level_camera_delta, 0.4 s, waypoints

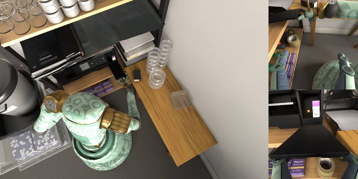R -115 1097 543, -44 20 87, 89 0 45, 33, tips 0 -16 84, 0 27 85. L -262 1049 358, 73 58 37, 45 0 -89, 83, tips 0 50 96, 0 -49 97. Camera 1131, 0 93 36, 100 0 0

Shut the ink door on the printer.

R478409547505500503502t500492500i500492500 L500500500
